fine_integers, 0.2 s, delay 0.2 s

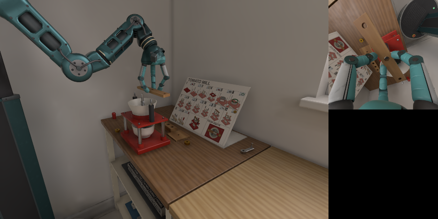R 403 333 283, 0 0 -100, -100 8 0, 36, tips 0 -25 152, 27 15 153, -20 12 152. Base. Camera 676 -295 420, -33 89 -32, 94 34 -1
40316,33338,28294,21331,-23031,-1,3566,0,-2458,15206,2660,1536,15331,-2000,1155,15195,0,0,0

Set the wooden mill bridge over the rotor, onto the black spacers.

40499,33198,28304,21333,-23033,-32,2029,0,-2302,15162,1856,1033,15031,-1676,941,15075,-2427,-135,1146
